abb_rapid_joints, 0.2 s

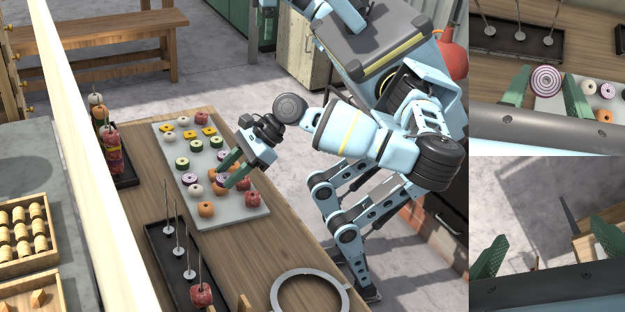R joints 152 53 -75 122 -55 110 -102, 363 -231 236, 0 0 -100, 0 100 0, 110. L joints 148 72 -101 111 -114 67 52, 607 411 158, 70 10 -71, 15 -99 1, 43. Torso joints 279. Base. Camera 771 1260 848, -17 -79 -59, -98 20 2
T_ROB_R: MoveAbsJ [151.6,53.4,-74.8,122.4,-54.9,110.3,-102.2], vmax, fine, tool0;
T_ROB_R: g_MoveTo 110.0;
T_ROB_L: MoveAbsJ [147.6,72.1,-100.8,111.2,-113.8,67.5,52.4], vmax, fine, tool0;
T_ROB_L: g_MoveTo 43.2;
Set_torso [279.4];
Set_base [0.0,0.0,0.0];

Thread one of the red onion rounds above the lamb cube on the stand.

T_ROB_R: MoveAbsJ [151.5,53.4,-74.8,122.5,-55.0,110.3,-102.2], vmax, fine, tool0;
T_ROB_L: MoveAbsJ [148.5,73.9,-100.4,103.7,-110.7,66.0,43.7], vmax, fine, tool0;
T_ROB_L: g_MoveTo 41.5;
Set_torso [280.3];
Set_base [0.2,0.0,0.0];
